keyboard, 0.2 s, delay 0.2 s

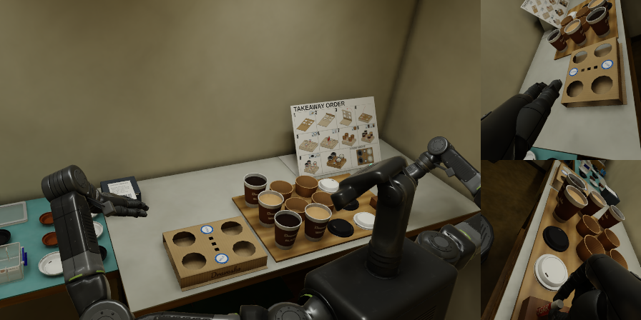R 614 834 1183, 0 100 0, -99 0 -16, 0, tips 15 35 124, 16 56 125, 6 44 68, -10 40 61, -21 40 55. L -257 712 799, 0 100 0, -53 0 -85, 30, tips 56 -104 75, 26 -143 96, 4 -153 102, -18 -145 97, -40 -123 85. Base. Camera 933, 4 51 86, 100 -7 0

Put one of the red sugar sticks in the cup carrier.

R> r19 s1 middle 0 0 -3 ring 0 1 -1 little 0 1 -1 L> x1
